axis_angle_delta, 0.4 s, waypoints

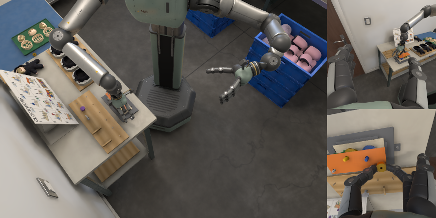R 478 -128 886, 1 -1 -100, 62 79 -1, 18, tips 0 -19 144, 23 86 142, 0 17 146, -23 83 143. L 438 345 1270, 52 -82 -25, -86 -51 -10, 126, tips 0 76 145, 23 -74 147, 0 -74 147, -23 -74 147. Base. Camera 1005 275 2175, -41 -12 -91, -25 97 -1

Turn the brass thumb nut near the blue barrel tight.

right position: 0.0 0.0 0.0; rotation: 0.04 0.02 -1.00 9.9; gripper: 2.1; thumb: 0.0 -0.1 0.0; index: 0.0 0.2 -0.1; middle: 0.0 0.1 0.0; ring: 0.0 0.2 -0.1
left position: 0.0 0.0 0.0; rotation: 0.78 -0.62 -0.04 0.1
base: 0.0 0.0 0.0
